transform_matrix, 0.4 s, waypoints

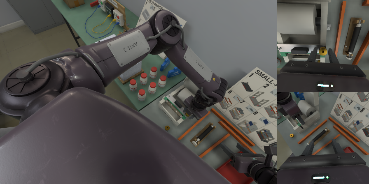R 417 -220 175, 49 42 -76, 64 -77 -1, 61. L 466 -8 92, 0 0 -100, -26 -97 0, 38. Base. Camera 105 41 767, 36 33 -87, 67 -75 0
right matrix: 0.586 0.642 0.494 0.417 0.487 -0.766 0.419 -0.220 0.648 -0.005 -0.762 0.175; gripper: 0.061
left matrix: 0.967 -0.256 -0.002 0.466 -0.256 -0.967 0.003 -0.008 -0.003 -0.002 -1.000 0.092; gripper: 0.038
base: 0.000 0.000 0.000

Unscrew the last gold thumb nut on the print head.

right matrix: 0.583 0.648 0.490 0.417 0.493 -0.762 0.420 -0.219 0.646 -0.004 -0.764 0.175
left matrix: 0.356 -0.934 0.001 0.466 -0.934 -0.356 0.006 -0.008 -0.006 -0.003 -1.000 0.093
